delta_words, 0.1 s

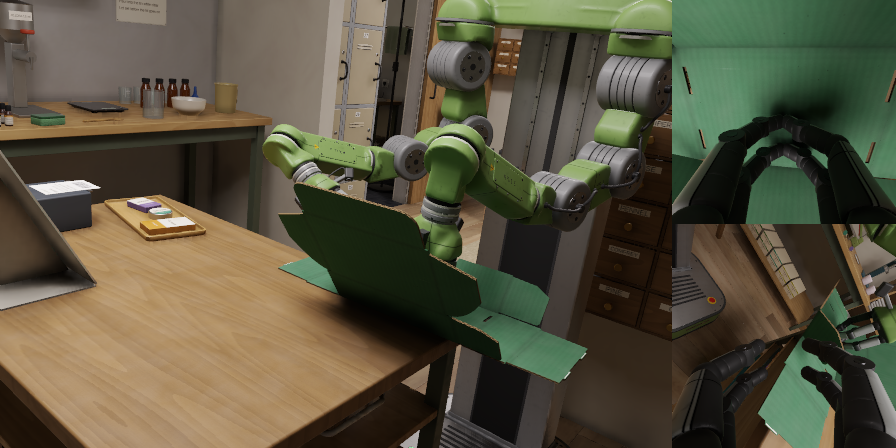R 71 376 1139, 63 58 -51, 6 -69 -72, 40, tips 19 -28 147, 18 28 147, -18 28 147, -18 -28 147. L 173 401 907, -9 99 6, 78 11 -62, 0, tips 19 3 145, 18 -6 146, -18 -5 146, -18 5 146. Base. Camera 1277, 3 30 96, 100 -9 0

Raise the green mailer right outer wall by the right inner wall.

R left 7 down 25 near 17 tipaway 0 open 1t500500500i500500500m500500500r500500500 L right 2 down 18 away 3 tipaway 0t500479488i500534478m500533478r500468480 B500500500
